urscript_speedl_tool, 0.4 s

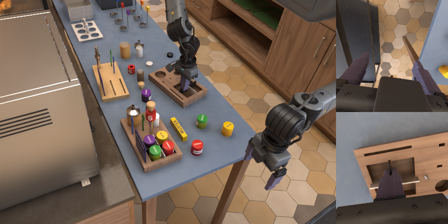R 115 798 950, -1 100 0, -65 -1 76, 3. L 299 672 440, 0 100 0, -38 0 92, 94. Base. Camera 851, 4 71 70, 100 -5 0

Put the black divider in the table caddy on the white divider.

speedl(in_tool([-0.001, -0.001, 0.010, 0.00, 0.00, 0.00]), a=5) # right
rq_move(195) # right
speedl(in_tool([0.000, 0.000, 0.000, 0.00, 0.00, 0.00]), a=5) # left
rq_move(0) # left
set_base([0.000, 0.000, 0.000])
